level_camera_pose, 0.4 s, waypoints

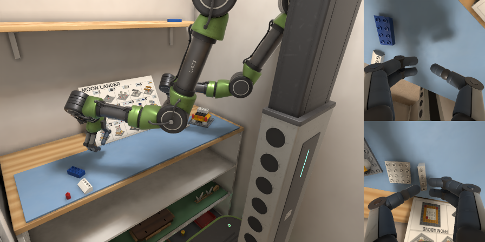R -24 551 1141, 0 100 0, -52 0 -85, 14, tips 0 -16 129, 12 15 130, -12 15 130. L -330 536 823, 0 100 1, 38 -1 92, 23, tips 0 20 129, 12 -20 131, -12 -20 130. Base. Camera 626, 1 44 90, 100 -3 0
R494638535500600500448500415014t500500500i500500500m500500500 L417634456500600501538499592023t500500500i500500500m500500500 B500500500

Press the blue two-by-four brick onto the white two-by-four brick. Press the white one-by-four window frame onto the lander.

R494638535500600500448500415013i500500499m500501500 L397643436500600500540500592023i500501500
